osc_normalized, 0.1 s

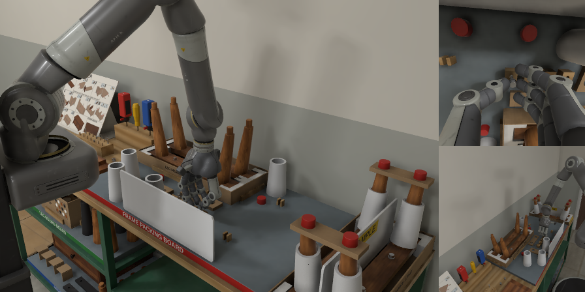R 479 -54 870, -1 7 -100, -11 99 7, 10, tips 0 -16 175, 30 14 177, 0 17 179, -30 14 177. Base. Camera -206 -923 1515, 60 70 -39, 75 -66 0

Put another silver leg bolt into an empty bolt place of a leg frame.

[0.004, 0.000, 0.107, 0.000, 0.000, 0.000, 1.00, 0.000, 0.000, 0.000, 0.000, 0.000, 0.000, 0.000, 0.000, 0.000, 0.000, 0.000, 0.000, 0.000, 0.000, 0.000]
